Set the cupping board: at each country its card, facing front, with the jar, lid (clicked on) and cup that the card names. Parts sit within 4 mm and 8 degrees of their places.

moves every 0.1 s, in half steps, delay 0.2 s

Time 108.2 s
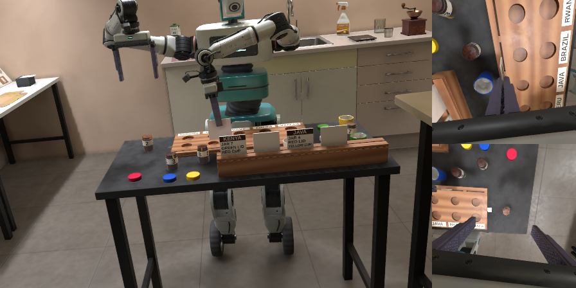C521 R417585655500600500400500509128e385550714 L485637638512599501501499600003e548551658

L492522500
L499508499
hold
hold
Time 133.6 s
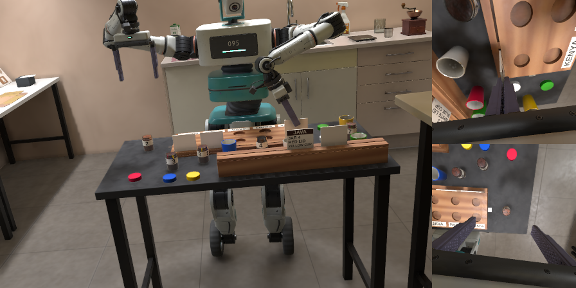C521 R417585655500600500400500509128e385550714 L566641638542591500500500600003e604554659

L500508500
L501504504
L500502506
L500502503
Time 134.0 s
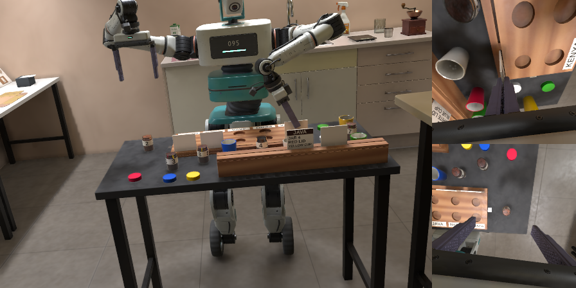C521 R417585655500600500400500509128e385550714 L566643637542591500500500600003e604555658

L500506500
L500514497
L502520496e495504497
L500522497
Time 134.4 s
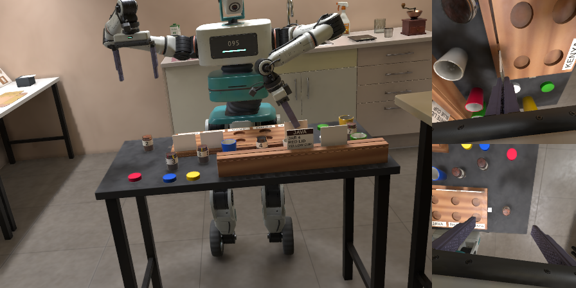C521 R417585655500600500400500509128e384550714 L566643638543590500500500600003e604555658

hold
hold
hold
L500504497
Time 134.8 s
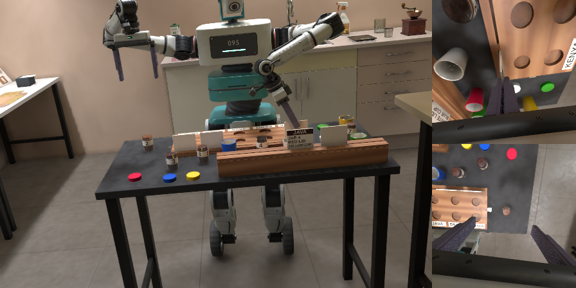C521 R417585655500600500400500509128e384550714 L566643638543590501500499600003e603554658

L500490497
L501486499
hold
hold
hold
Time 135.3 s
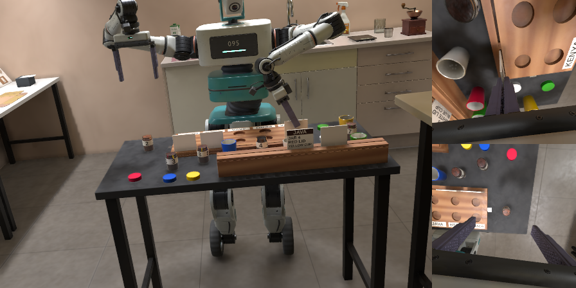C521 R417585655500600500400500509128e384550714 L566641638542591500500500600003e604554659

L499504499
L500506500
L500508500
L500508500
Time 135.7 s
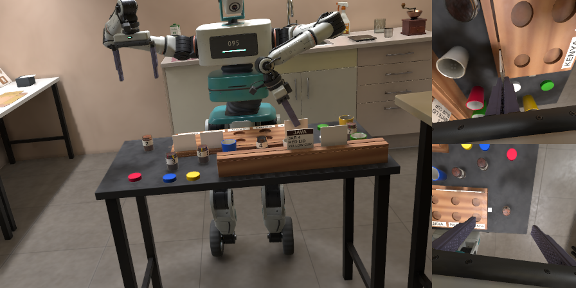C521 R417585655500600500400500509128e384550714 L566642637542591500500500600003e604554659

L500506497
L499504496
L500504497
L499506499
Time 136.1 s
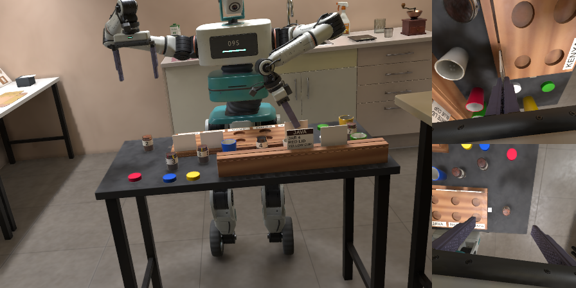C521 R417585655500600500400500509128e384550714 L566643637542591501500499600003e604555658

L500512500
L500514503
L500510503
hold
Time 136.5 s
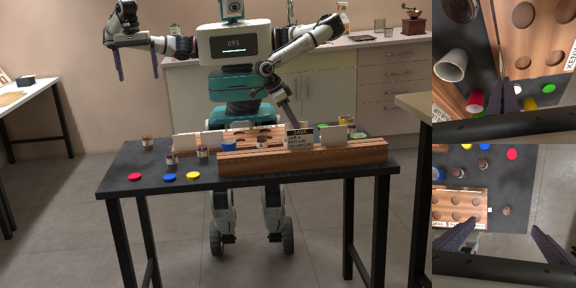C521 R417585655500600500400500509128e384550714 L566645637543591500500500600003e604556658

L500502500
hold
L500500500
hold
L500500500500502500510
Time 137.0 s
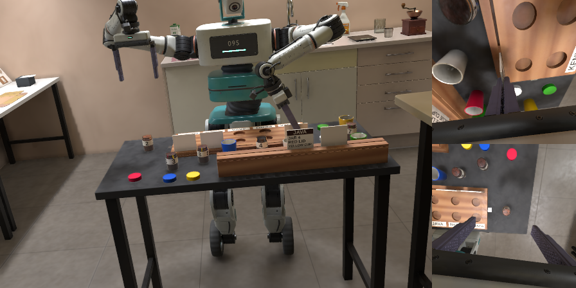C521 R417585655500600500400500509128e384550714 L566646637543591500500500600003e604556658

hold
hold
hold
hold
hold
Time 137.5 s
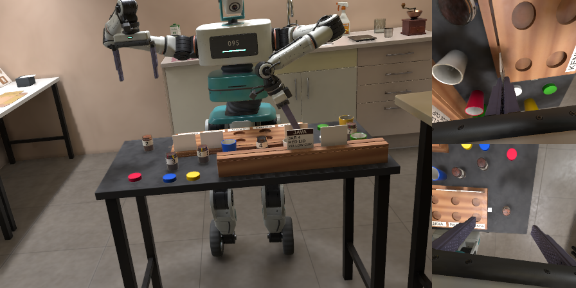C521 R417585655500600500400500509128e384550714 L566646637543590500501500600012e604556658

hold
hold
hold
hold
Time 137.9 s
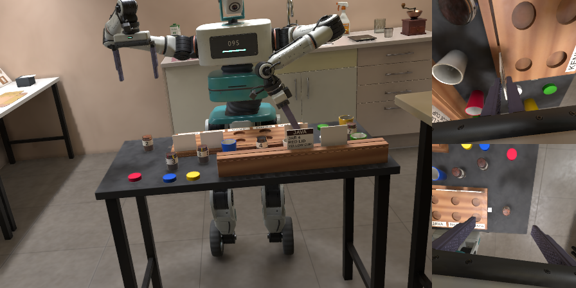C521 R417585655500600500400500509128e384550714 L566646637543591500501500600013e604556658

hold
hold
L500498500
L500484500
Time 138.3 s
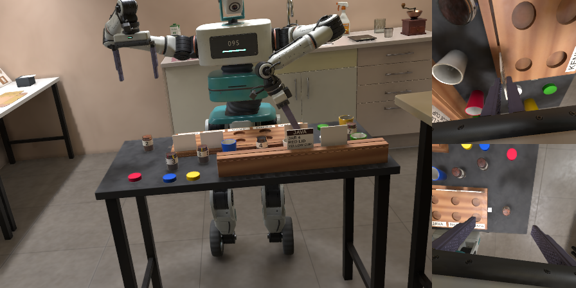C521 R417585655500600500400500509128e384550714 L566646637543591500501500600013e604556658

L500464500
L502436493500500503500
L508418482500500506511e520456522
L518420460499498511500
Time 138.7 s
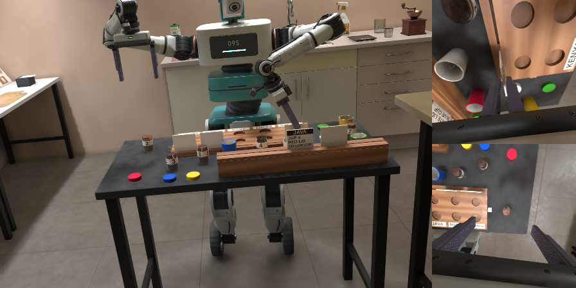C521 R417585655500600500400500509128e384550714 L566638637542591500501500600013e605553659

L526434439501498516500
L534450424502500520500
L537462416500500521500
L538474413499500523500
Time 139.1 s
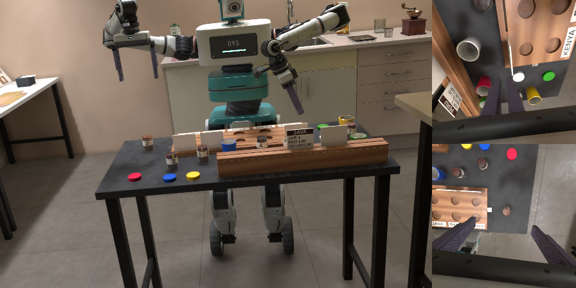C521 R417585655500600500400500509128e384550714 L570624627533594500500500600022e613548665

L538484410499500523500
L538492407499500523500e497512494
L539498406500500521500
L538506407499500520500
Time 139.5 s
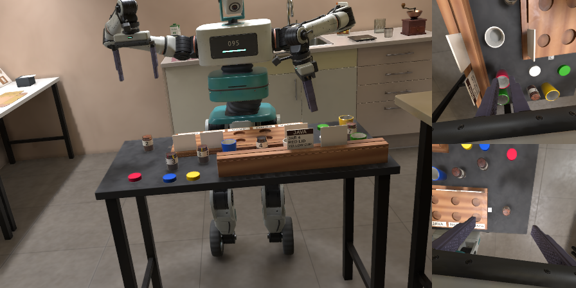C521 R417585655500600500400500509128e384550714 L579619608515599501500499600024e615551665

L535518416498500518500
L525526440
L513528467497502503500
L504518486
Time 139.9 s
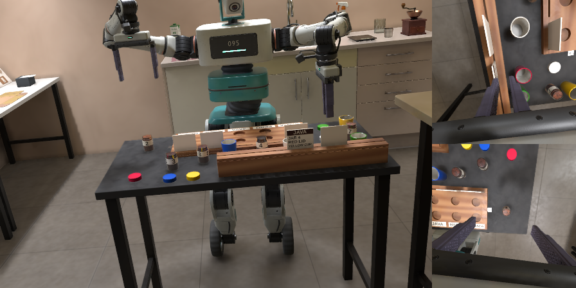C521 R417585654500600500400500509128e384550714 L588622589500600501500499600024e609557660

hold
hold
hold
L501520499
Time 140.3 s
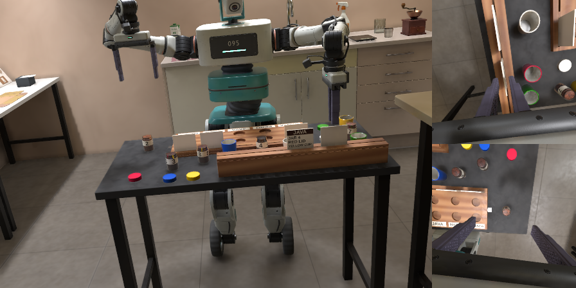C521 R417585655500600500400500509128e384550714 L588624587500600500500500600024e608558659

L501540499
L500546500
L499538499
L499522499
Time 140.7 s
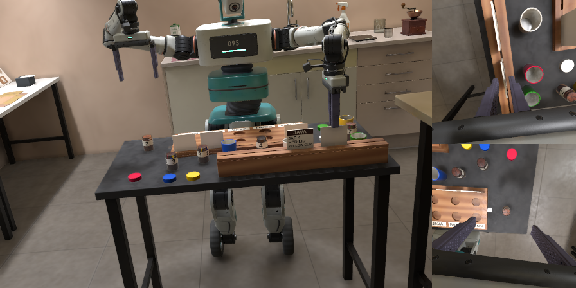C521 R417585655500600500400500509128e385550714 L589629587501600500501500600024e608561659

hold
hold
L500500500501500501476
hold
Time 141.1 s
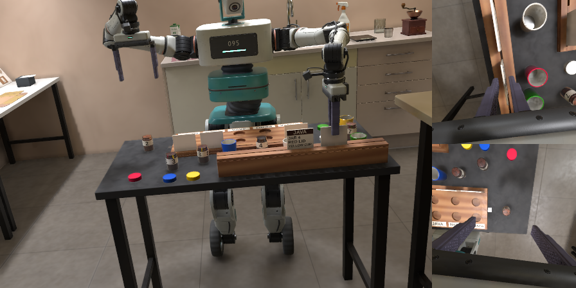C521 R417585655500600500400500509128e385550714 L588633586500600500500500600024e608563659

L499500501500500500500
hold
hold
hold
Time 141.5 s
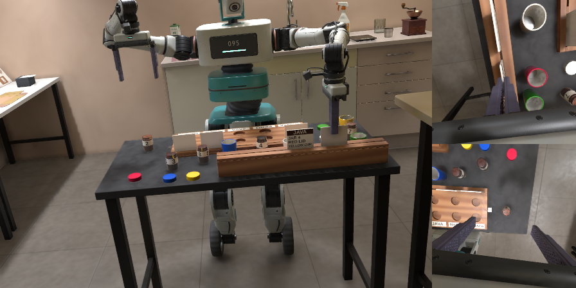C521 R417585655500600500400500509128e385550714 L588633587500600500500500600003e608563659

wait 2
L500482500e497486500
L499462501e498474504
L485442516
L468436534
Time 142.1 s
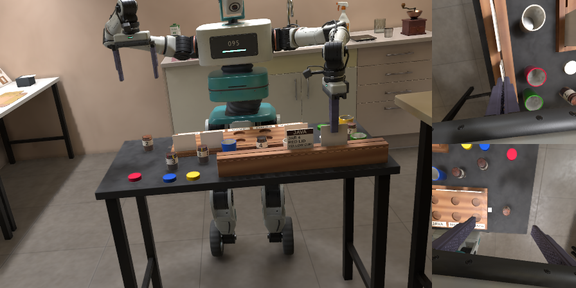C521 R417585655500600500400500509128e384550714 L588629587500600500500500600003e608560659

L447452552
L432478568
L426494577e522482518
L425502578e515486514
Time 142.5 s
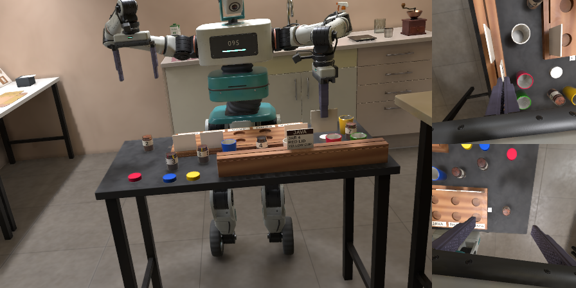C521 R417585655500600500400500509128e384550714 L575619599501600499501501600003e614554663

L422506578e507490507
L422508578e499490501
L423514576e493492498
L425520575
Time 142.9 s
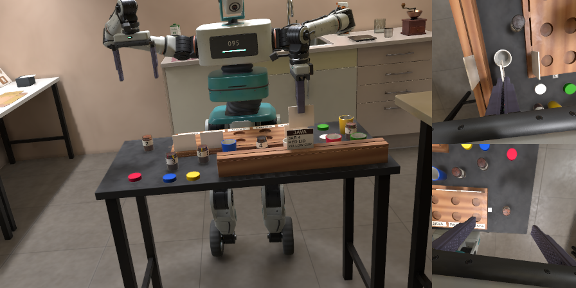C521 R417585655500600500400500509128e384550714 L559621616501600500500500600003e615551665

L426528574
L429538571
L437554562
L449566551e473516481
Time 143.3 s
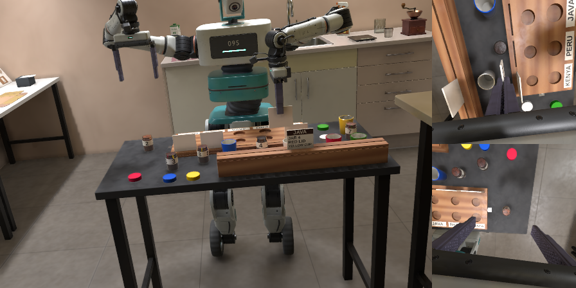C521 R417585655500600500400500509128e384550714 L545626630501600500500500600003e611551663

L471560531e480516486
L488546513e493514493
L497528503e499512496
L500514500
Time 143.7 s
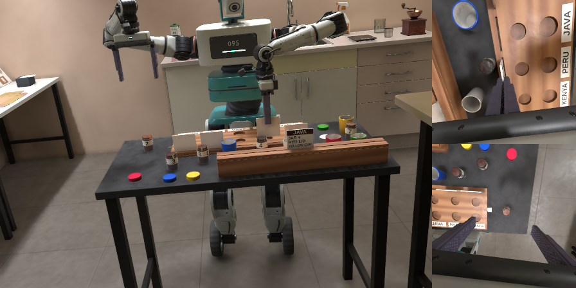C521 R417585655500600500400500509128e385550714 L537639637500600500500500600003e607555660

L499504499
hold
L500500500
hold
hold
